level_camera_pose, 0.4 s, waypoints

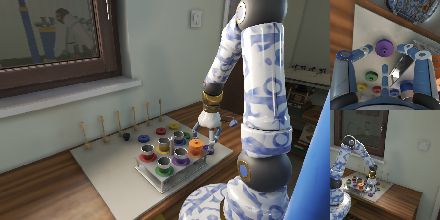R 174 472 699, 0 100 0, -85 0 -52, 62, tips 0 -39 147, 34 20 147, -34 19 147. Base. Camera 522, 0 42 91, 100 0 0
R544618425500600500415500448062t500500500i500500500m500500500 B500500500

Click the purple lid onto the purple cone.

R544619424500600500415500448063t500501500i499499500m501499500
